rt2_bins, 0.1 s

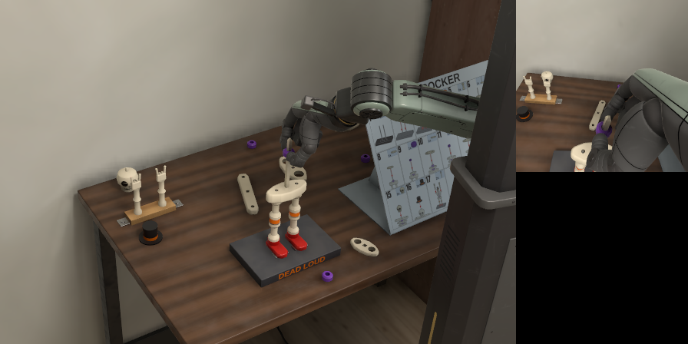R 231 303 247, 1 40 -91, 100 -8 -2, 8, tips 22 36 129, 24 74 131, 8 53 82, -13 50 72. Base. Camera -1049 776 1216, 76 -25 -60, -28 -96 3

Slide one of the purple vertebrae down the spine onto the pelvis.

0 128 128 115 128 128 128 245 128 129 128 128 128 128 128 128 128 128 128 128 128 128 128
